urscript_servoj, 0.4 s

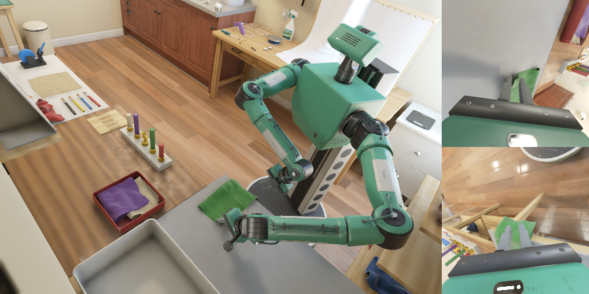R joints 91 -21 -108 87 84 -102 -96, 412 166 840, 29 -44 -85, -34 79 -52, 17. L joints 87 58 -105 88 125 -45 33, 659 293 838, 21 -61 -76, 30 -70 65, 17. Torso joints 575. Base. Camera 983 761 1727, -35 -65 -67, -92 36 14
servoj([1.5900, -0.3751, -1.8875, 1.5110, 1.4602, -1.7812, -1.6841]) # right
rq_move(216) # right
servoj([1.5117, 1.0107, -1.8356, 1.5337, 2.1804, -0.7868, 0.5699]) # left
rq_move(216) # left
set_torso([0.575])
set_base([0.000, 0.000, 0.0000])

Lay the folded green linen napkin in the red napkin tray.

servoj([1.6055, -0.2756, -1.7910, 1.6255, 1.4701, -1.7251, -1.6574]) # right
servoj([1.6318, 1.0164, -1.8842, 1.5740, 2.0636, -0.9039, 0.7261]) # left
set_base([0.000, 0.000, -0.0003])
